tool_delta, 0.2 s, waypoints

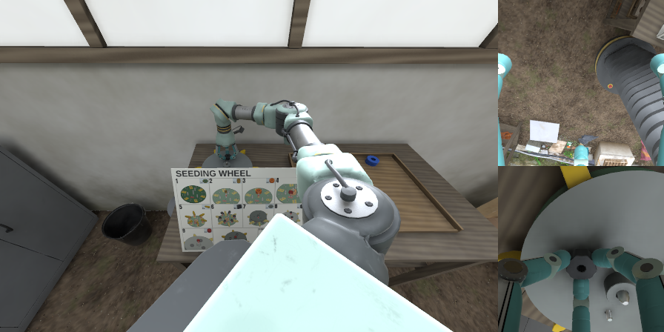R -105 556 604, 0 100 1, 12 1 -99, 25, tips 0 -21 146, 19 10 146, -17 10 146. L -483 236 76, 0 100 0, 64 0 77, 142, tips 0 82 147, 71 -41 147, -71 -41 147. Base. Head -50 46. Camera 1445, 0 72 69, 100 0 0

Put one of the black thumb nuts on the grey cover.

R499500502500501583485t500509496i488493494m509493495 L500500500500500500500 B500500500
